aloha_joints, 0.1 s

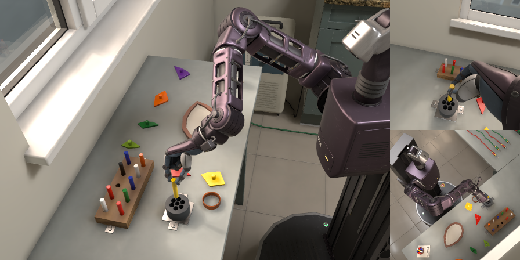R joints 125 11 -115 107 69 -65 144, 525 83 137, 25 45 -86, 87 -49 0, 2, tips 13 29 104, 13 50 105, 5 37 56, -8 35 49, -18 34 45. Torso joints 546. Base. Camera 477 672 874, -1 -72 -70, -100 7 -5
[2.180, 0.195, -2.005, 1.863, 1.205, -1.127, 2.509, 0.02, 0.013, 0.029, 0.104, 0.013, 0.050, 0.105, 0.005, 0.037, 0.056, -0.008, 0.035, 0.049, -0.018, 0.034, 0.045, 0.546, 0.000, 0.000, 0.000]

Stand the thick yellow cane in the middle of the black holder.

[2.139, 0.186, -2.024, 1.883, 1.142, -1.130, 2.563, 0.00, 0.013, 0.033, 0.103, 0.013, 0.047, 0.104, 0.005, 0.037, 0.056, -0.008, 0.035, 0.049, -0.017, 0.034, 0.046, 0.546, 0.000, 0.000, 0.000]
